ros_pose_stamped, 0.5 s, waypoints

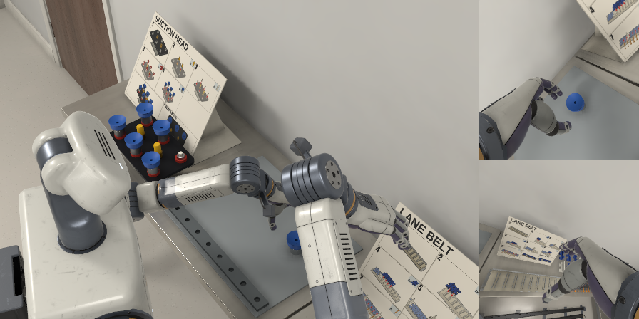R 500 -117 519, 0 0 -100, 100 0 0, 96, tips 15 -12 123, 21 106 124, 4 106 125, -13 107 122, -28 104 102. L 516 294 100, 0 1 -100, -100 -7 0, 60, tips 15 -9 124, 24 -84 126, 6 -85 126, -10 -41 66, -22 -39 59. Base. Camera 122 -775 1445, 18 69 -70, 96 -28 -3
right_pose: {position: {x: 0.5001, y: -0.1175, z: 0.5186}, orientation: {x: 0.707, y: 0.707, z: 0.000, w: 0.001}}
right_gripper: {position: 0.0960}
right_thumb: {thumb_x: 0.0150, thumb_y: -0.0120, thumb_z: 0.1231}
right_index: {index_x: 0.0211, index_y: 0.1056, index_z: 0.1242}
right_middle: {middle_x: 0.0040, middle_y: 0.1063, middle_z: 0.1253}
right_ring: {ring_x: -0.0125, ring_y: 0.1067, ring_z: 0.1216}
right_little: {little_x: -0.0281, little_y: 0.1044, little_z: 0.1022}
left_pose: {position: {x: 0.5162, y: 0.2942, z: 0.1002}, orientation: {x: -0.731, y: 0.682, z: 0.004, w: 0.002}}
left_gripper: {position: 0.0601}
left_thumb: {thumb_x: 0.0147, thumb_y: -0.0094, thumb_z: 0.1245}
left_index: {index_x: 0.0237, index_y: -0.0845, index_z: 0.1259}
left_middle: {middle_x: 0.0062, middle_y: -0.0845, middle_z: 0.1256}
left_ring: {ring_x: -0.0101, ring_y: -0.0405, ring_z: 0.0658}
left_little: {little_x: -0.0216, little_y: -0.0393, little_z: 0.0594}
base: {forward: 0.0000, left: 0.0000, turn_left: 0.000}

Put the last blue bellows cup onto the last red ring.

right_pose: {position: {x: 0.4999, y: -0.1175, z: 0.5186}, orientation: {x: 0.707, y: 0.707, z: 0.000, w: 0.000}}
right_thumb: {thumb_x: 0.0149, thumb_y: -0.0120, thumb_z: 0.1231}
left_pose: {position: {x: 0.5320, y: 0.2751, z: 0.0732}, orientation: {x: -0.702, y: 0.712, z: -0.001, w: -0.001}}
left_gripper: {position: 0.0603}
left_thumb: {thumb_x: 0.0152, thumb_y: -0.0095, thumb_z: 0.1245}
left_index: {index_x: 0.0238, index_y: -0.0842, index_z: 0.1258}
left_middle: {middle_x: 0.0062, middle_y: -0.0847, middle_z: 0.1256}
left_ring: {ring_x: -0.0102, ring_y: -0.0404, ring_z: 0.0656}
left_little: {little_x: -0.0213, little_y: -0.0389, little_z: 0.0592}
